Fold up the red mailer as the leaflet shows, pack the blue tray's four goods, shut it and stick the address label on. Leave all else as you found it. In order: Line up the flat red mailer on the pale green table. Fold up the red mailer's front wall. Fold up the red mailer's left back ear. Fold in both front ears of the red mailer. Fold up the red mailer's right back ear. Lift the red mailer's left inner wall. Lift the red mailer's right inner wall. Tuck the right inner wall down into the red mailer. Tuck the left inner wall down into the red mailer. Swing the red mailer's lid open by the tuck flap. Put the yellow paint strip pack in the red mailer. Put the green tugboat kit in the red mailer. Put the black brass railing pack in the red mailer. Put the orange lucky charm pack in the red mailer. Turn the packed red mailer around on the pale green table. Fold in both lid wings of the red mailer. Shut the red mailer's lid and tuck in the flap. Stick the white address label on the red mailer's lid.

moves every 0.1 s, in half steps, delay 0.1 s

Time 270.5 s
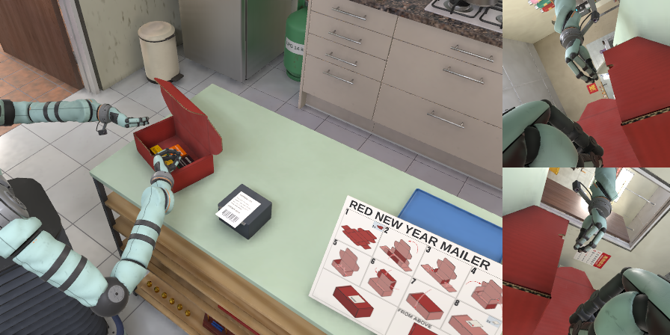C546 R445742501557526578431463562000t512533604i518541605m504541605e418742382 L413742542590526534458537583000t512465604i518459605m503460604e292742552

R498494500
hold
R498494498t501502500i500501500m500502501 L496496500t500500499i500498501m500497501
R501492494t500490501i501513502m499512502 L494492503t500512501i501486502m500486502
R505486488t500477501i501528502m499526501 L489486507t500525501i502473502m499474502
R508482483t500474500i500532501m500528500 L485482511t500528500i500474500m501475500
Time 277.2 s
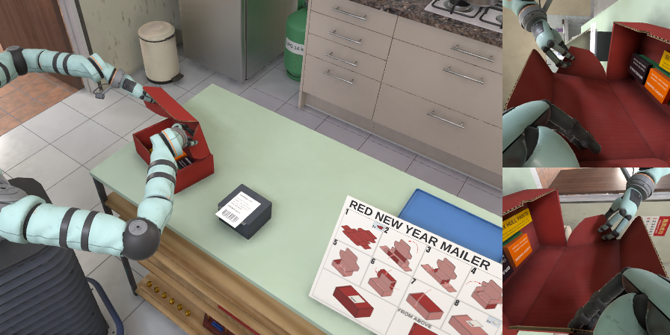C546 R457728504555571543454483587000t510525603i517532601m503544601e440700393 L421727552556571543428516567037t511494604i517454606m503437605e310702570

R483496511504506502500t506527488i497482487 L506496482494494495500t503473496i499513493m500508498
R487498509504506502500t506529486i496480485m500496498 L505498488496494496500t505459489i499520487m500513496
R489498507504504502500t506531484i496478483m500495497 L505498492498496496500t505461485i499519487m500512496
R493498505t507534482m500492497 L503496494498498498500t504469486i499513492m500510497
Rt507535482m501492498 Lt505470485i497520489m500510498
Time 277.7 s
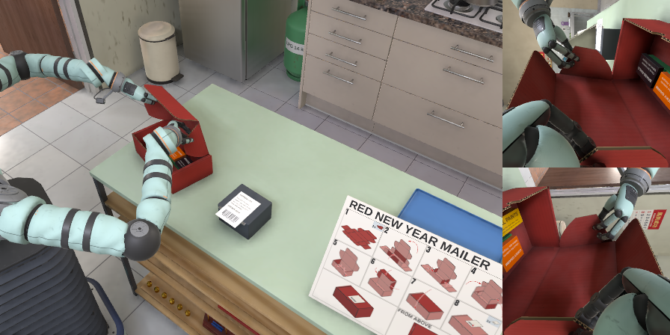C546 R454727506556571543458480588000t511526603i517533602m504540600e440703395 L422727549556571543425520564004t512474602i517466600m503450601e312706568

R496500500500500500500 Lt505470485i496522486m500508498
Rm502492496 Lt505469483i496524483m501507498
L500498498t506465481m501507498
Lt507464480m500506499
L500496496
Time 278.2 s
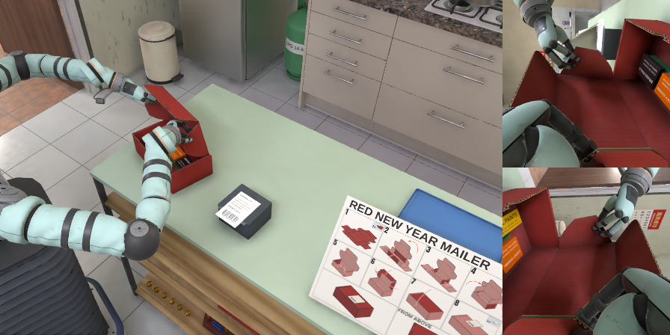C546 R454727507556571543458480588000t510526603i517533602m503540602e440703395 L422727549556571543425520563000t511474603i517467602m504461599e312706568

R496500500 L500496496
R494500501 L501496494
R490500501m501492495 L499496492
R486502499504498498500 L495500488503502494500
R481510492511494493500 L487508483503504486500
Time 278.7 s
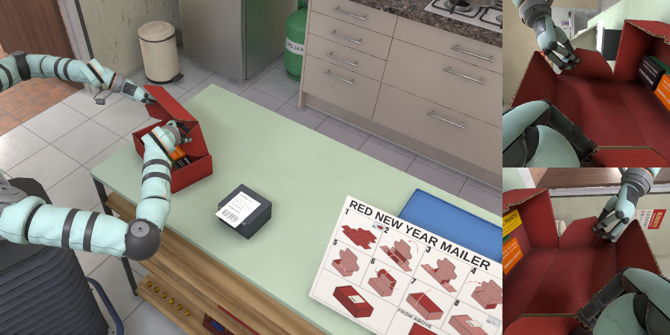C546 R453727507556571543458479588000t511526603i517533602m504538601e440704395 L422727548556571543426520564000t512475603i517467602m503461600e312706568

R477518484519490490500 L480516482506508478500
R474524478525488486500 L474522480508512473500
R474530478528486482500 L472530479511514469500t507462479i496523482m501502499
R476536480528486480500 L472534481513514469500
R478538480528486480500 L475536484513516469500
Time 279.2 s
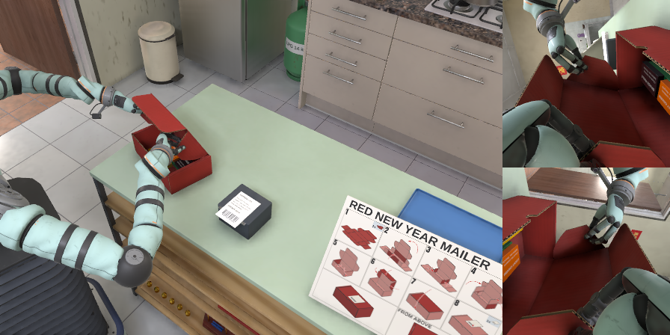C546 R447733503559553561446469578000t511526603i517534602m505538601e435716386 L417733543574553542438531572000t512474603i517466602m503461600e302719566

R482540482526484480500i496476481m499493495 L479540486513516469500t508464480i496524480m501504498
R485538485524484480500 L481538490513514471500
R489530489519488486500 L487530491510512479500
R493520493513492491500t508533482m500491494 L491520493505508486500
hold
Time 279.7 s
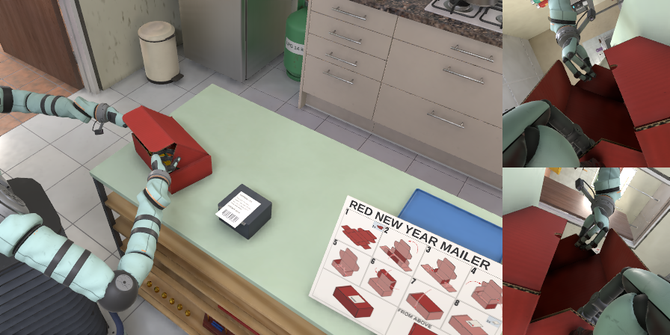C546 R443741499557529577432464564000t510527603i517534602m504539602e427729378 L412741540589529536455536582000t512474603i517466602m504461601e292733559

R498502500 L498502498500502498500i495526479
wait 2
Lt505479492i497516490m500503499
L498498498t500498500i500502499m500501500
Lt500501500i500499500m500499500
Rt509533483m501490493 Lt500501500m500498500
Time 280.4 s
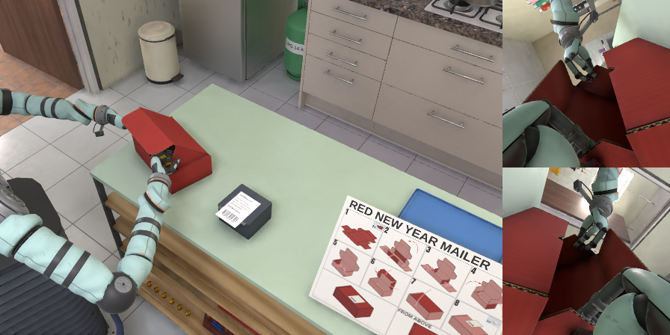C546 R443742499557527578431464563000t510527602i517534602m504539602e426730378 L412742540590527535457536582002t511476604i518465603m504460601e291735558

Lt501501499i500498501m500497500
Lt501501499i500498501m500497500
Lt501505500i500488501m500491502
Lt502504501i500484502m500490503
Li500483502m500491503
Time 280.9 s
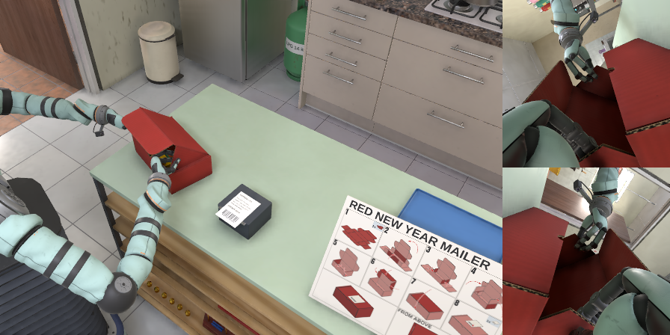C546 R443742499557527578431464563000t510527603i517534602m504539602e426730378 L412742540590527535457536583013t511481603i518458604m504453602e291735558

Lt503501501i500490500m499494502
Lt502499501
Rm501489492 L496498498t502498501
R498498500500500500500 L494498497t502504500i500494500m500493500
L489496493t502511499i500488500m500488500
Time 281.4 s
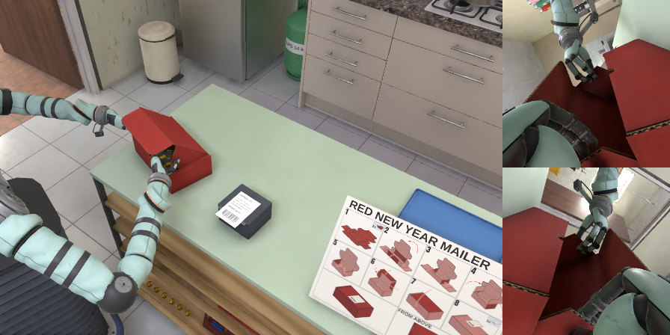C546 R443742499557527578431464563000t510527603i517534602m504539602e426730378 L411742540590527535457536583026t513483605i518445605m503445605e291735558

L475496486t501518498i500484500m500484500
Rt510532484 L458494474t499517499i500482500m500482500
L444492479t498513500i500485500m500485500
L436492502t499505501
L437492531498500500500t499500500i500496500
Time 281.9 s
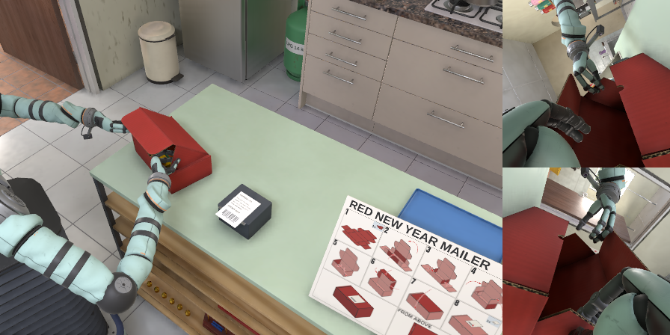C546 R443742499557527578431464563000t510527603i517534602m504540602e425731378 L401741536590527535457536583070t513504604i518422605m503422605e282736556

Rm501488491 L445490553496498502500t500498500
L459484557487492507500
L479476538473482514500
L494472518462474517500
L501470506456472520500
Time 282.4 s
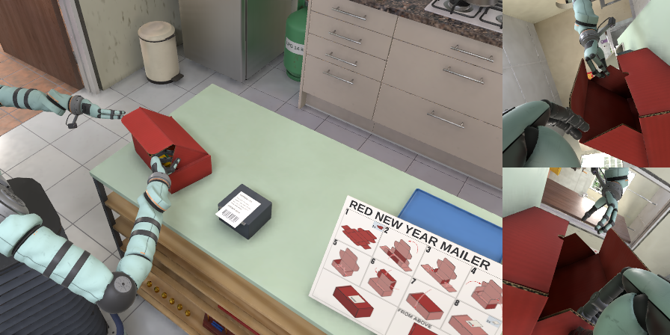C546 R443742499557527578431464563000t510527603i517534602m504539601e425731378 L390738547584540538446544572071t513502604i518419605m503420605e269727558

L506466505454470522500
L506466503454470522500
L506468503454470522500
L506468505454470524500
L505468507454470524500
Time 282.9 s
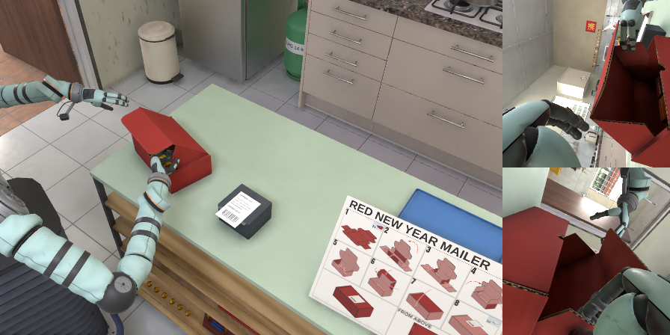C546 R443742499557527578431464563000t510527603i517534602m504539601e425731378 L391731548561572533421553530071t513502604i518419605m503420605e277732557

L505468507454470524500
Rm501487490 L510468505456470524500
L516470501458468524500
L529470487464468525500
L551470466475470528500
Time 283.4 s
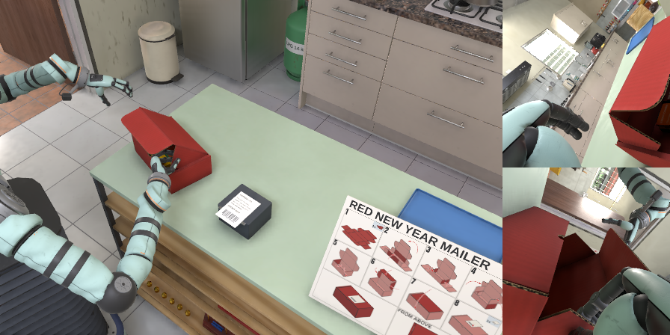C546 R443742499557527577431464563000t510527603i517534602m504539601e425731378 L395723548532594509408533481071t513502604i518419605m503420605e299723565

L567474448486474527500
L570480434492480521500
L567488426497486516500
L561496419499492508500
L560500415498494502500
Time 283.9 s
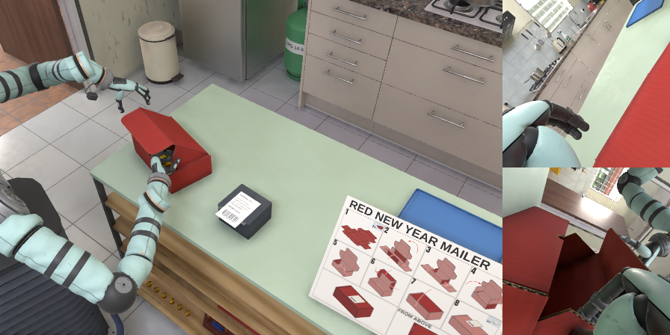C546 R443742499557527578431464563000t510527603i517534602m504539601e425731378 L412720532513599506408514464071t513502604i518419605m503420605e327712561

L558502413498496502500
L558502415498496502500
Rt511532485m501487489 L558502417498496500500
L549502426498496500500
L535502445
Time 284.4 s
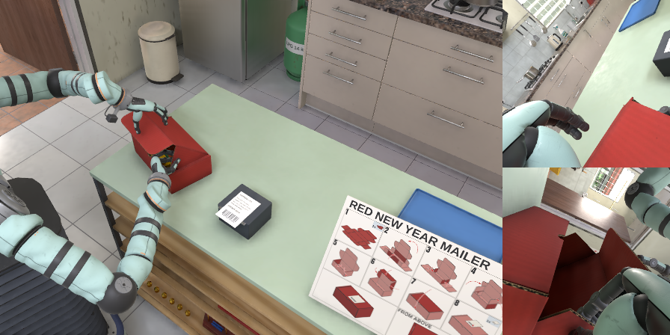C546 R443742499557527578431464563000t511526603i517534602m504539601e425731378 L428721509510599505409511459071t513502604i518419605m503420605e349707546

L521502468500500500500
L507498489
hold
L496498502498500498500
hold
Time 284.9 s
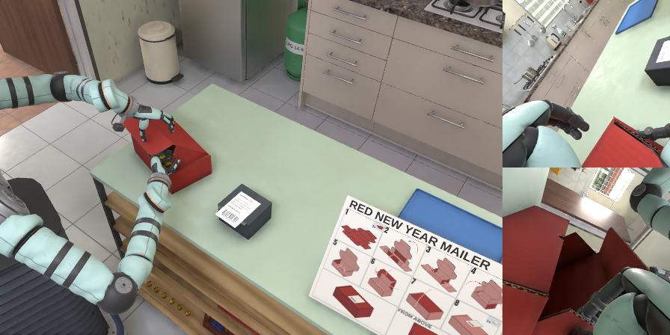C546 R443742499557527578431464563000t511526603i517534602m504539601e425731378 L432721503509599505410510458071t513502604i518419605m503420605e356705539

Rt506519493i498485490m501492494 L498500500
Rt501502500i500499500m500499500 L498506500
Rt500499500i500501500m500501500 L498514502500498500500
R496498498t500498500i500501500m500501500 L498522502
R494498495i500501500m500502499 L500522502500498500500
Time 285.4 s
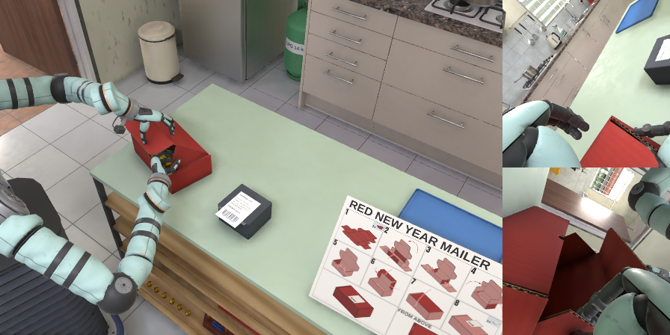C546 R443742498557527578431464563001t510524603i517536603m503541602e425731378 L433724503509599505410510458071t513502604i518419605m503420605e355707539

R489496491t501498500i500502501m500502500 L500514502500498500500
R476494480t502494500i500514501m500509502 L498504500
R459494462t503494501i500523500m500511503 L496500500
R462490448t503501501i501505501m500501503 Lt500497501
R489488441i500504501m500499502
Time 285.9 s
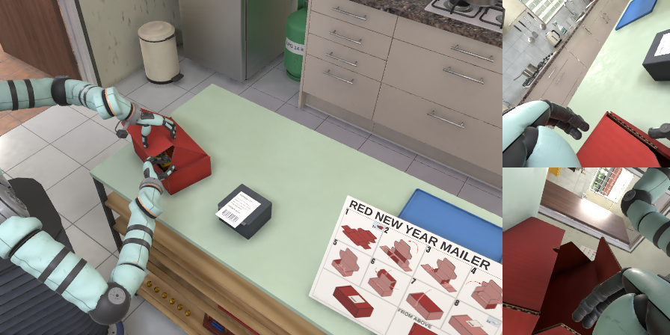C546 R437742492557527578431464563019t512518604i517550604m503550604e422732373 L433727503509599505410510457072t513504604i518419605m503420605e355709538

R515492445497498508500i500504501m500497501
R531496467492494523500t500502500m500495500 Lt500498500
R537498491487492537500
R531502511482488549500m500495500
R526504520479488554500t501515496i500490497m500497498
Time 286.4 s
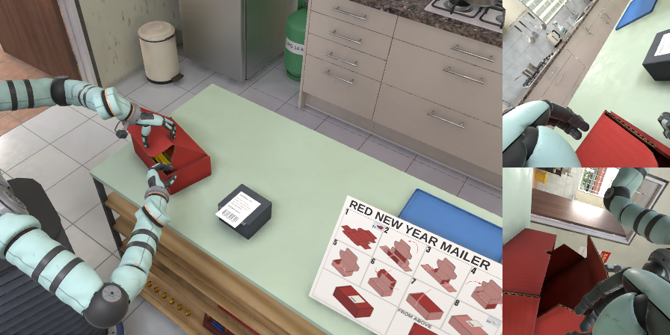C546 R443742483545544578437454563014t513522604i518555605m503544605e426717364 L433727503509599505410510457070t512501605i518419605m503420605e355709539

R526504522479488556500t500502500i500498500m500499500
R524504522479488556500t500503501i500497501m500499501
R524504522477488556500t499499502i500499501m500500501 Lt501500500
R524506524477488554500t500503501i500495500
R522508526479488552500t500505500i500494500 Lt500501500
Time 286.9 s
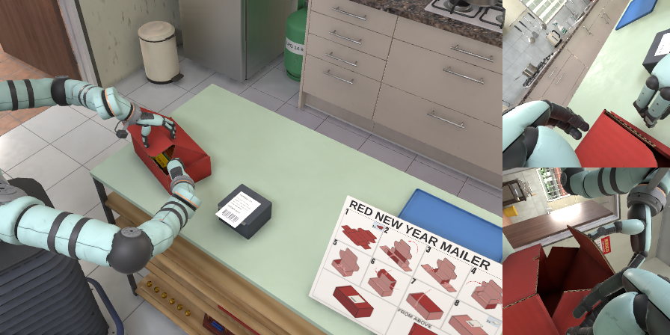C546 R450745490500573568462437568004t513529605i518549605m503542605e440691385 L433727503509599505410510457069t513501604i518419605m503420605e355709539

R512512527482490543500t500506500i500495500
R498520528488494527500t500506500i500495500
R488524523495498514500t500506499i500495499m500499500
R487524515497500506500t502520491i499486494m501493497
R489520509t504531483i498478489m501489494
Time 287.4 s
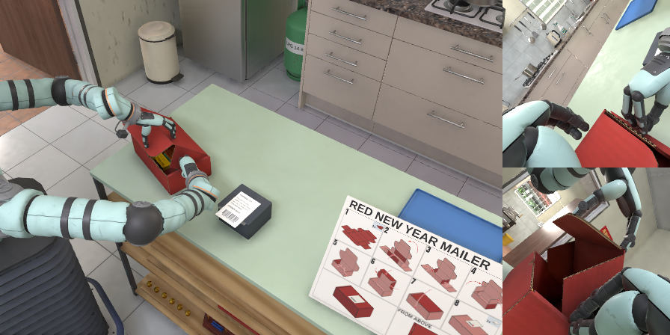C546 R450751496478576561474435572000t513536604i519542605m504541605e442693398 L433727503509599505410510457070t513502605i518419605m503420605e355709539

R491522505t504529483i496480489m501487494
R491524505t504522488i495484492m500489495
Rt504516492i497487494m501490496
Rt503510496i498490496m501492497
Rt502505498i498494498m499493498
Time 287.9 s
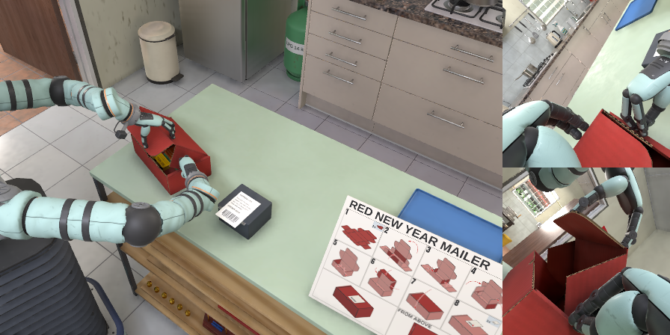C546 R450751496478576562474435571000t512540603i519541605m505542606e442694399 L433727502509599505410510457071t513502604i518419605m503420605e355709539

Rt502501500i499497499m499495499
hold
Rt503503499
Rm500495499 L501498506
L503498508
hold
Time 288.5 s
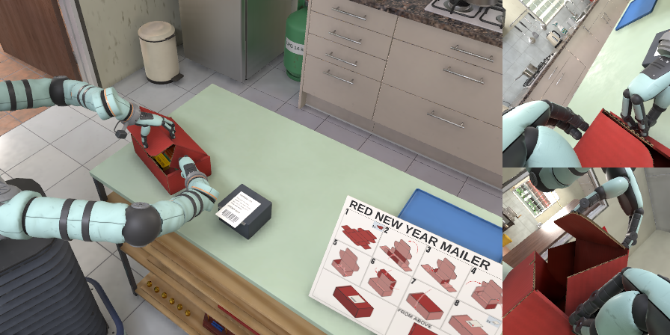C546 R450751496478576562474435571000t511538603i518541605m504542605e442694399 L433727503509599505410510457071t513503604i518419605m503420605e355709539

hold
hold
L502502504503500492500
L501506506505500486500
L501512506510500481500t500499500
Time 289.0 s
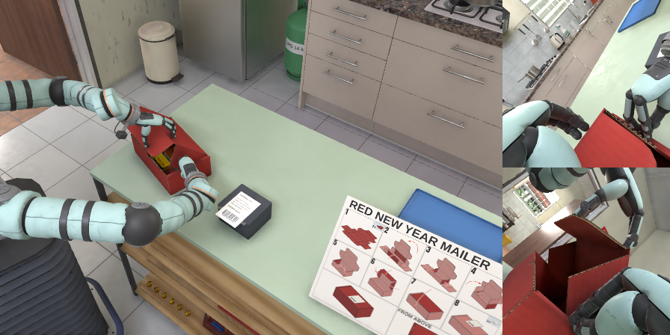C546 R450751496478576562474435571000t511538603i518541605m503542605e442694399 L433728503513599506411514457071t513503604i518419605m503420605e354710539

L503516506512502477500
L509518509507502485500t499498500
L513520513t500496500i500503500m500503500
L517522516t500493501i500504501m500502500
L518520518498500504500t501481501i500511501m500506500
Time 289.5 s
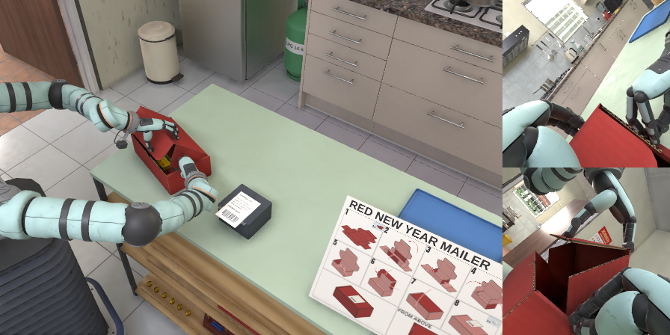C546 R450751496478576562474435571000t511538603i518541605m503542605e442694399 L436733506525596512413528459069t513503604i518421605m503421605e351714541

L517516518495500506500t500486501i500507501m500503500
L515514515495500506500t500493500i500505500
L513514515497500508500t499498500i500504500
L513512515497500508500
L509510513495500506500t499494500i500506500m500502500
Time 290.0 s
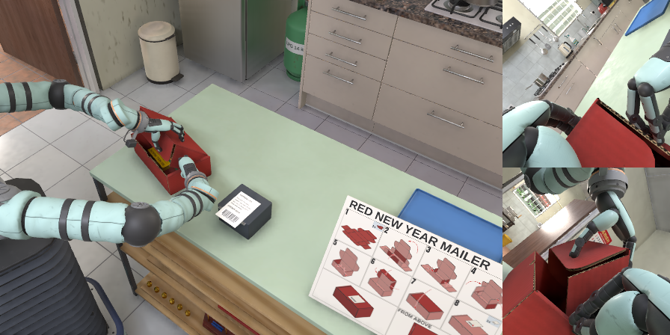C546 R450751496478576562474435571000t511538603i518541605m503542605e442694399 L440736509519598510412521458060t514497605i518425606m503424605e352713540

L507506509498500504500i500505500
L503504506i500504500
L501504506t498494500
Li500502500
hold
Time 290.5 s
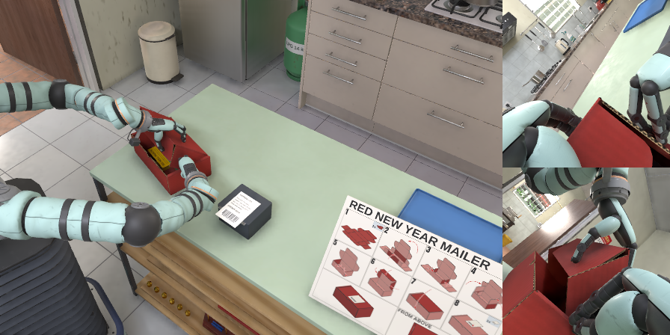C546 R450751496478576562474435571000t511538603i518541605m503542605e442694399 L441737509518598509412520458057t514496605i518427605m503426605e353713539

hold
L496512502503500494500
L488522497507500487500
L483532490510500481500t498493500i500505500m500503500
L477538486510502479500t498495500i500504500m500502500
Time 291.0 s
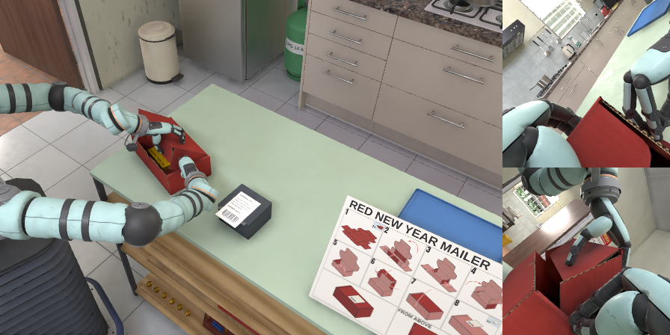C546 R450751496478576562474435571000t511538603i518541605m503542605e442694399 L439740508527595513414530459056t513495605i518426605m503426605e350718540

L472530481t500499500i500502500m500501500
L470518477500500502500t501501500i500501500m500499500
L470514473495500512500t501502500i500501500
L472520475490500519500t500502500i500501500m501500500
L479528484490500521500m500501500e505506492
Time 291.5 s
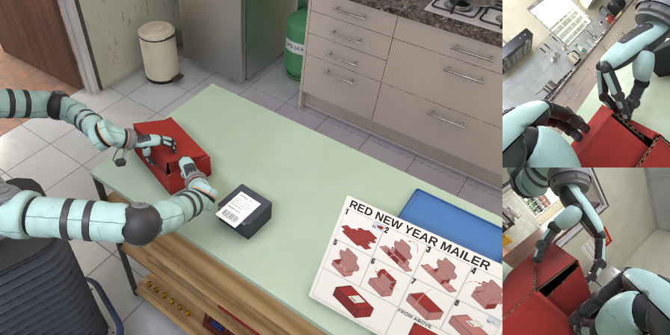C546 R450751496478576561474435571000t511538603i518541605m503542605e442694399 L432746503528595514414531459061t514496605i518423605m503422605e347724540

L489534493490500517500
L494530499493500511500
L498522502497500508500m500503500
L500516502
L500512502498500502500m500504500
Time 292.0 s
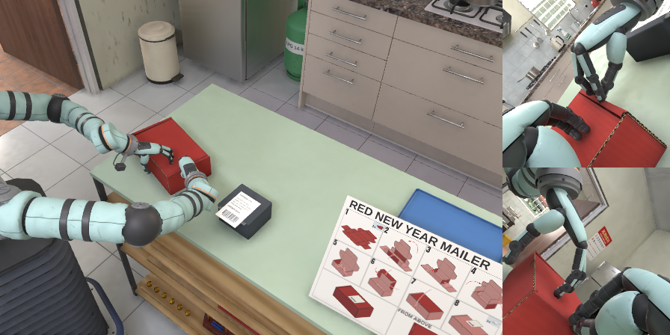C546 R450751496478576562474435571000t511538603i518541605m503542605e442694399 L429753500517598509411519458063t513497605i518424605m503421604e347726538

L500512502
Lm501506501
Li500500501
Lm501507502
R495522506 Lt499498500i500506501m501506501
R498514500t502498500i500502500m500501500 L502502504t499495500
R503506492498502500500t502489501i500511501m500511501 L502492504497502506500i500505500
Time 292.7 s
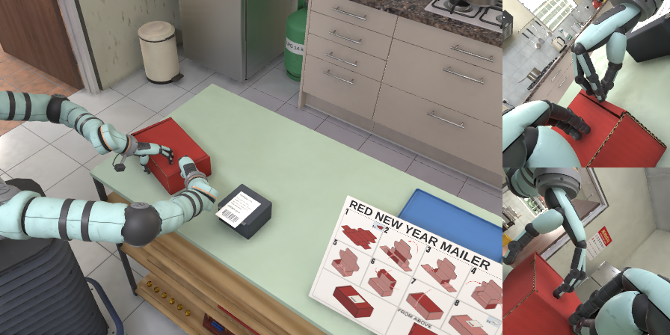C546 R450751495478576561474435571000t511538603i518541605m503542605e442694399 L429753500518598509412520458062t513497605i518424605m503421605e347726538

R514490473502512502500t502482501i500518501m500515500 L499476510498506504500t500496500
R525474450506522505500t501484501i500517499m501515499 L496462518498510502500t500496500i500504500m500505500
R531466426509532507500i499511499 L493460532500518500500t500496500i500505500m500505500
R534470413513540509500m500504500 L492468545500528498500t500496500m500505500
R536480411515544509500 L493478558500532498500t500496500i500505500m500505500
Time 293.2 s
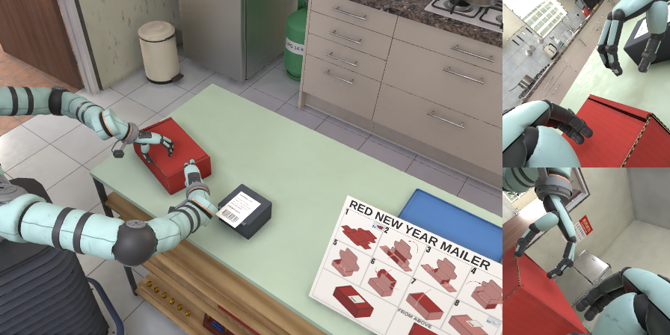C546 R457746483488572568491431571027t512520605i518560605m504560605e440692385 L430746506517598506407518468048t513490605i518431605m504429605e345722543

R540490413513542509500e469504423 L496482566498534500500t500496500i500505500m500505500
R544506414513540509500i500499500 L498484568498536500500t500496500i500505500m500505500
R542520415511538509500 L498484566500536498500t500496500i500505500m500505500
R542530415511534509500 L496484564500534498500t500496500i500506500m500505500
R540532415511532507500 L496482564500534498500t500496500i500506500m500505500
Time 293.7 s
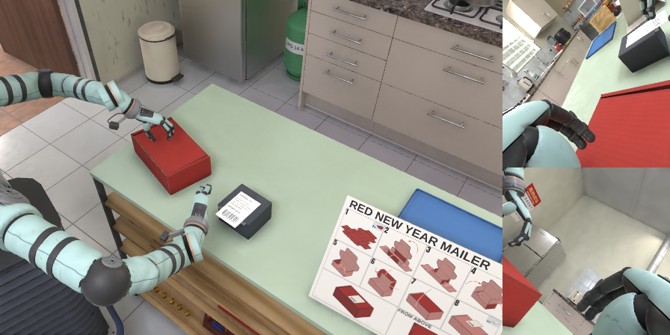C546 R469747459510563577524424560028t512519605i517559605m503560605e431693363 L429741523519598500402519501035t513485605i518439605m504436605e334715556

R535530425510530505500 L496482564500536498500t500496500i500506500m500505500
R530526438508526505500 L496482564500536498500t500496500i500506500m500505500
R518516461504516502500 L496482564500534498500t500495500i500506500m500505500
R508508483502508502500 L497484558500532500500t500495500i500506500m500505500
R503502494 L496488544500524500500t500495500i500506500m500505500
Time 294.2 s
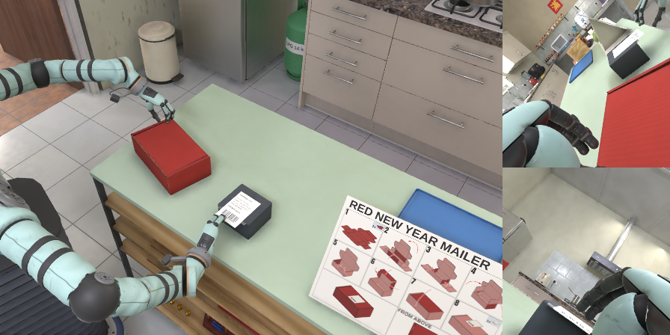C546 R478754442524559578539421548028t512519605i517559605m503560605e427697357 L429737541519598494407520532020t513479605i518448606m504444605e328709562

L498492526500514498500t500495500i500506500m500505500
L497496512500508498500t500495500i500506500m500505500
Lt500495500i500506500m500505500
L496498500t500495500m500505500
Lt500494500i500503499m500505500
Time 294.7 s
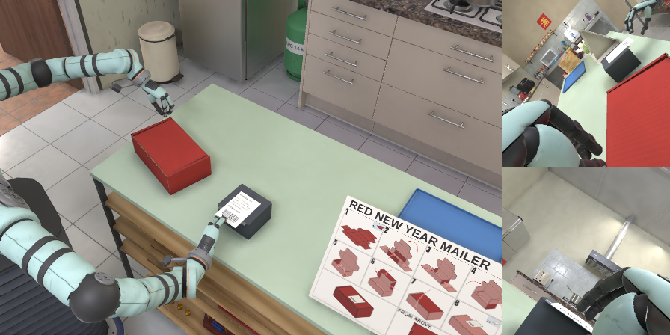C546 R478754442524558578540421547028t512519605i517559605m503560605e426697357 L429736546519598491411521542004t513471605i518457606m504452605e329708561

Lt500494500m500505500
Lt500494500m500505500
L496498498t500495498i500501499m500501499
R498496504 L494498497t500494498m500501499
L494498497i500501500
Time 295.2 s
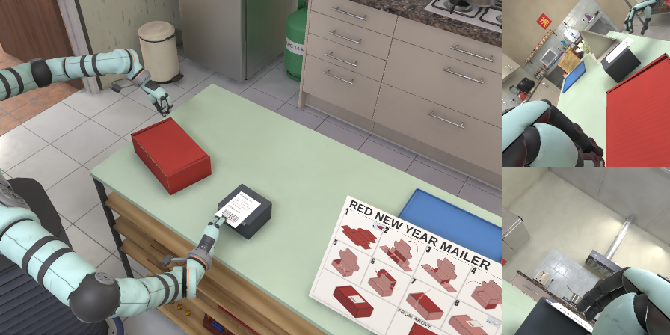C546 R478754442524558578540421547028t512519605i517559605m503560605e426697357 L429736545519598492411521541000t512467605i518460605m504457605e329708561

Lt501494498i500501500m500501500
hold
Lm500501500
R500498504t500501500m500499500
R509500515e511508517 Lt501495499
R518500524t500505500i500496500m500496500e516512526
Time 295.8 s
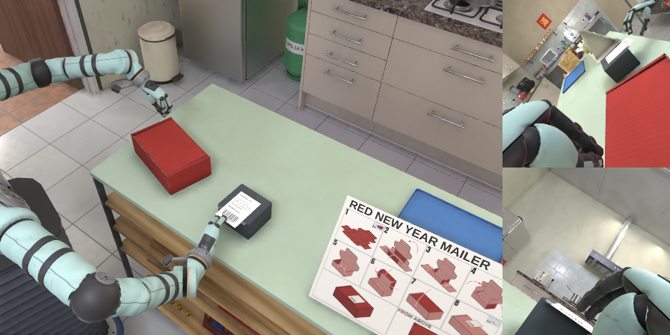C546 R479754443524558578540421547028t512519605i517559605m503560605e427697357 L429736545519598492411521541000t512466604i518458605m504458605e329708562

R523500530t500503500i500498500m500499500
R521498530t500501500m500499500 Lt501496499
R514496521t500504500i500495500m500495500
R507496513
R501496506t500505500i500495500m500495500 L496496500
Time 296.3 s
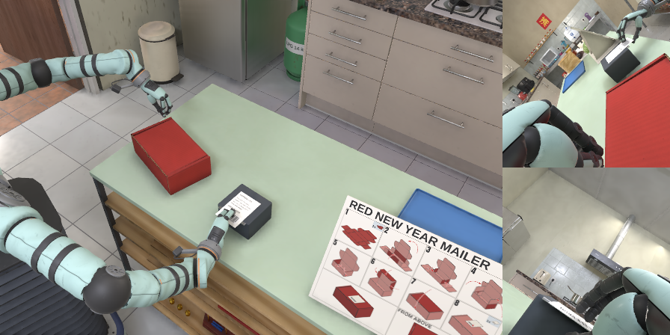C546 R485755450524558578540421547021t513523605i517556605m503557605e430701363 L429736545519598492411521541000t512466605i518458605m504458605e329708562

Rt500505500i500495500m500495500
Rt500505500i500495500m500499500 Li500502499
Rt500505500i500494500
Rt500505500i500494500m500500499
Rt500505500i500496500 Lt501495498i499503499
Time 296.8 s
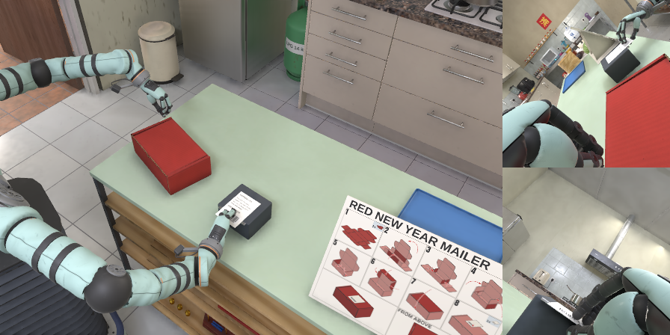C546 R485755451524558578540421547008t513530605i517548606m503553606e430701364 L429736545519598492411521541000t512465605i518458605m504458605e329708562

Rt500506499i500499499
Ri500494498m500498500
R500496502t501508497i500491497m500497499
R500492504
R498484502m500497499 Lt501496499
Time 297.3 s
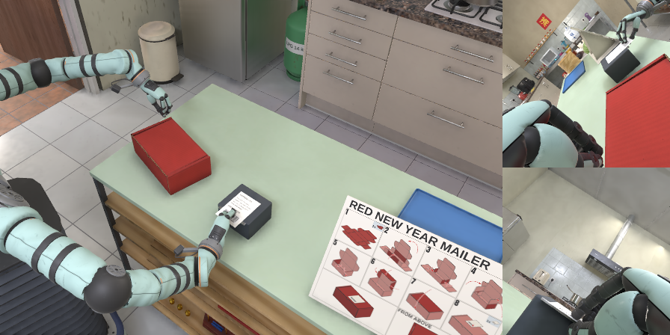C546 R485755450524558578540421547004t513533605i518547606m503552605e430701364 L429736545519598492411521541000t512465604i518458606m504458605e329708562

R494470497t500506498i499491497
R491454491t500506498i498491497m500498500
R483432482t501508497i498491496m500498499 Li500503499
R477418484t501509497
R472416496t502510496i500492497m501497499
